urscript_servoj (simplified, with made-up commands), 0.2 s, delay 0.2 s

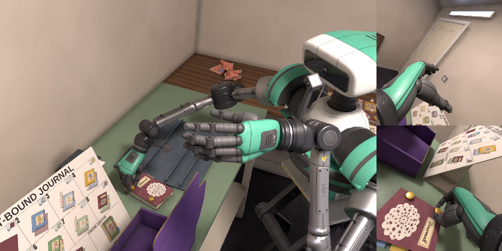R joints 50 53 -56 81 78 -48 -21, 572 -273 43, 0 -1 -100, 80 60 0, 5, tips 14 32 124, 16 61 126, 7 44 68, -10 40 60, -21 40 54. L joints 59 30 -7 131 24 -84 99, 499 179 610, 73 -67 -11, -68 -70 -22, 96, tips 15 12 123, 21 -106 124, 4 -106 125, -13 -107 122, -28 -104 102. Torso joints 292. Base. Camera 708 705 979, -27 -79 -56, -96 28 6
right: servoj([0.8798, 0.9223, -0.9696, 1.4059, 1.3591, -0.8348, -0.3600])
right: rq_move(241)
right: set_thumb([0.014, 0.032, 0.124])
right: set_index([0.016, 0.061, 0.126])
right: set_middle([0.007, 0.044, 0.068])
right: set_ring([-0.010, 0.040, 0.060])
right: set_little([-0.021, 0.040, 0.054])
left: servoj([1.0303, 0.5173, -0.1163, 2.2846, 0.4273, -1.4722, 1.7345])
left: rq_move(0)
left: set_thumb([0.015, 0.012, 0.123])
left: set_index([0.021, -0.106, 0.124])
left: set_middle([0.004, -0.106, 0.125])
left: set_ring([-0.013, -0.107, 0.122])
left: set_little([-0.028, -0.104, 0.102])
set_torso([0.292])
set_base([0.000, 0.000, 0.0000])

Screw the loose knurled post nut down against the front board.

right: servoj([0.6746, 0.8019, -0.7594, 1.6147, 0.5268, -1.1087, 0.7688])
right: rq_move(255)
right: set_thumb([0.017, 0.043, 0.121])
right: set_index([0.018, 0.047, 0.121])
right: set_middle([0.007, 0.044, 0.064])
right: set_ring([-0.010, 0.041, 0.058])
right: set_little([-0.021, 0.041, 0.051])
left: servoj([1.0336, 0.5170, -0.1182, 2.2836, 0.4264, -1.4741, 1.7351])
set_base([0.000, 0.000, -0.0002])
